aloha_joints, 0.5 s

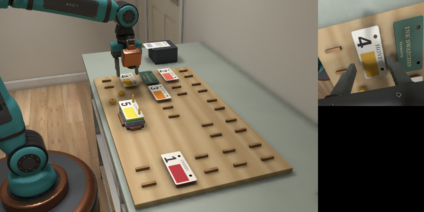R joints -33 -16 122 -1 73 99, 416 228 65, 0 -1 -100, 92 40 0, 62. Camera 665 -916 565, -10 87 -49, 99 11 0
[-0.574, -0.273, 2.138, -0.009, 1.279, 1.736, 0.56]

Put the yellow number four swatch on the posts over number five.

[-0.582, -0.269, 2.142, 0.002, 1.266, 1.745, 0.56]
